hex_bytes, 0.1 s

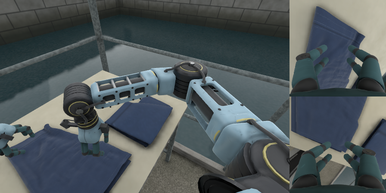R -161 450 251, 1 100 0, 10 0 99, 31, tips 18 -24 131, 19 24 131, -19 24 131, -19 -24 131. L -499 514 300, 7 95 31, 20 -31 93, 50, tips 18 33 131, 19 -33 131, -19 -33 132, -19 32 131. Base. Head -36 41. Camera 600, 0 66 75, 100 0 0

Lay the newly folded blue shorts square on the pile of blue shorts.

7FC803800800800800B868008008008008008008008008008008008007FD8038008008008008D780080080080080080080080080080080080078B7128BE800800
